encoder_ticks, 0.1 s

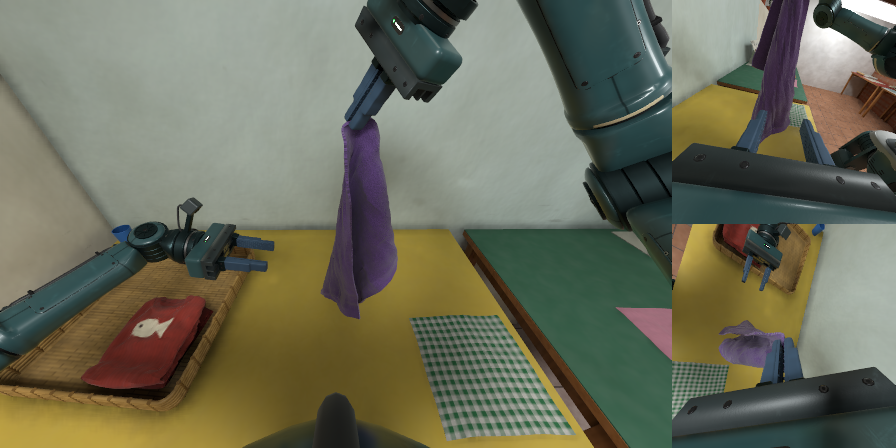R joints 99 22 -48 96 89 -102 -50, 455 -29 544, 37 45 -81, 70 43 57, 4. L joints 38 56 -41 99 141 -63 -78, 444 141 294, -1 -99 -16, -100 1 1, 47. Torso joints 445. Base. Head 0 36. Camera 117 0 609, 81 0 -59, 0 -100 0
3180,2303,1501,3138,3056,893,1474,4,2483,2682,1581,3169,3650,1334,1162,47,445,0,0,2048,2048,2458

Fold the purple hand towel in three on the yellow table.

3186,2305,1496,3137,3057,895,1404,0,2496,2675,1578,3157,3642,1329,1171,47,445,0,0,2048,2048,2459
